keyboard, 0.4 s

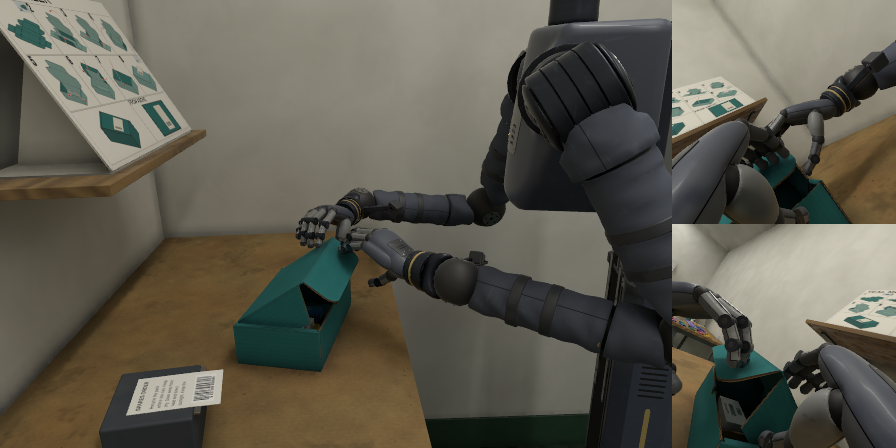R -38 368 949, -29 62 -73, -35 -78 -52, 57, tips 15 11 125, 21 83 126, 4 83 125, -13 84 122, -27 86 109. L 38 374 894, -53 61 59, 41 79 -46, 57, tips 15 -11 124, 21 -83 125, 4 -83 125, -12 -84 122, -27 -86 110. Base. Camera 487, -1 31 95, 100 4 0

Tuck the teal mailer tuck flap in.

R> d1 f1 i1 l1 x1 L> a8 f19 w2 x1
